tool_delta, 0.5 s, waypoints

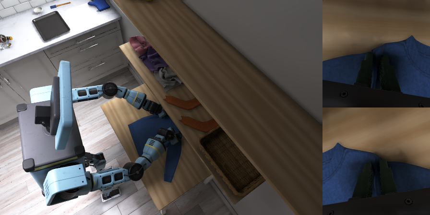R 109 1419 566, 50 84 21, 38 0 -93, 13. L 29 1419 770, 51 83 21, 37 1 -93, 13. Base. Camera 2236, -1 87 50, 100 1 0

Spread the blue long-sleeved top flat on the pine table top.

R499493502500500500489 L498508502500499500489 B500500500
